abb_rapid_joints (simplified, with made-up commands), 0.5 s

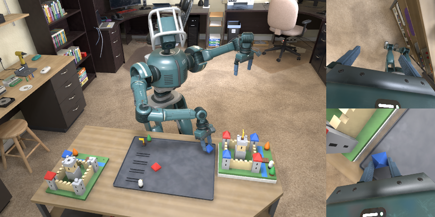R joints 80 28 -92 93 -115 75 58, 534 -85 41, 31 4 -95, 18 -98 2, 39. L joints 120 71 -87 110 -69 116 -135, 358 342 315, 0 0 -100, 0 -100 0, 110. Torso joints 411. Base. Camera 1262 -794 1006, -71 42 -57, 54 84 -5
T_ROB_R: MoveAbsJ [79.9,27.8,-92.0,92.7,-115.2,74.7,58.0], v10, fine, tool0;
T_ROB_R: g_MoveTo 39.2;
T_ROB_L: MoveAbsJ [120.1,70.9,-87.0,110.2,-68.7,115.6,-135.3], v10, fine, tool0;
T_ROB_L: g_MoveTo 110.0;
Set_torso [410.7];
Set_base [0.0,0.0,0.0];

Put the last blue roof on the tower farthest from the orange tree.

T_ROB_R: MoveAbsJ [83.1,47.0,-92.0,105.7,-112.9,76.2,60.9], v300, fine, tool0;
T_ROB_R: g_MoveTo 28.3;
T_ROB_L: MoveAbsJ [120.2,70.8,-86.9,110.0,-68.6,115.7,-135.3], v10, fine, tool0;
Set_torso [409.6];
Set_base [-0.2,0.1,0.0];
